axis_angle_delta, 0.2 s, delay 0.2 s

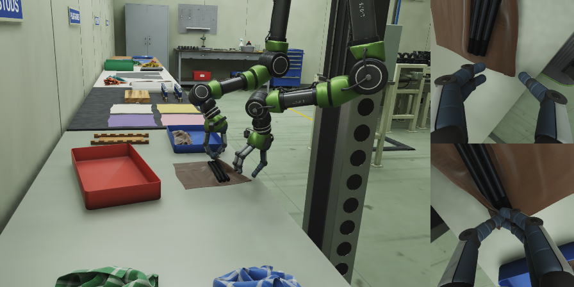R 359 -91 861, 5 14 -99, 94 -35 0, 0, tips 0 -6 146, 12 4 147, -12 4 147. L 282 90 858, 38 7 -92, -88 -29 -38, 56, tips 0 37 146, 12 -36 147, -12 -36 146. Base. Camera 668 1257 1316, -22 -93 -29, -98 21 4

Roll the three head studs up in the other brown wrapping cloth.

right position: 0.0 0.0 0.0; gripper: 0.1; thumb: 0.0 2.5 -1.4; index: 0.0 -1.9 -1.1; middle: 0.0 -1.8 -0.9
left position: -0.3 0.0 -0.5; rotation: 0.21 -0.67 0.71 2.1; gripper: 5.6; thumb: 0.0 0.0 0.0; index: 0.0 0.0 0.0; middle: 0.0 0.0 0.0
base: 0.0 0.0 0.0
